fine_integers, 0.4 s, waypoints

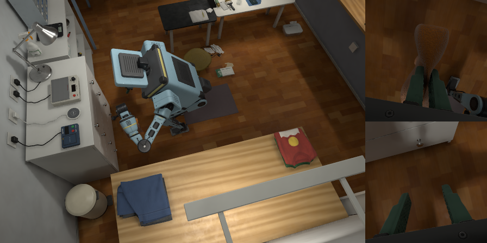R 422 -176 518, 44 0 -90, 0 -100 0, 49. L 435 233 677, 0 1 -100, 1 -100 -1, 9. Base. Camera 208 1154 2414, -10 -43 -90, -97 23 -1
42238,-17646,51837,-30575,-26,-7009,4870,43492,23315,67728,-31355,-91,74,939,0,0,0

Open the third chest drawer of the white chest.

43482,-17445,50906,-30381,-28,-7807,5170,44292,22915,68425,-31353,32,79,514,0,7,-1
